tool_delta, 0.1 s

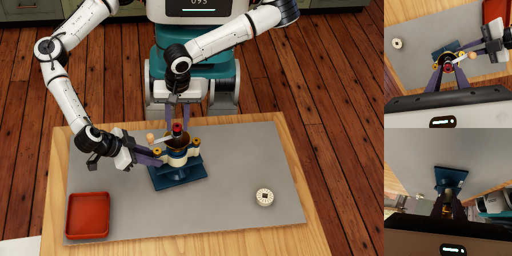R -75 1149 875, 71 66 25, -34 0 94, 22. L -12 1014 898, 0 100 0, -100 0 -3, 36. Base. Camera 1254, 2 75 66, 100 -3 0

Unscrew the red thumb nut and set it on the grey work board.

R500501500500500500478 L500500500500500547500 B500500500
